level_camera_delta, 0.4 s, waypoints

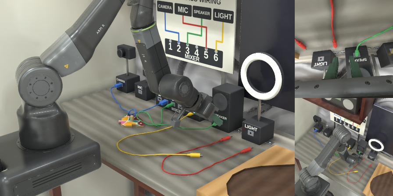R 203 606 1330, 59 69 42, -58 0 81, 26. Base. Camera 679, -1 36 93, 100 3 0

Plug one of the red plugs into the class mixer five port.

R508508478500510500499 B500500500
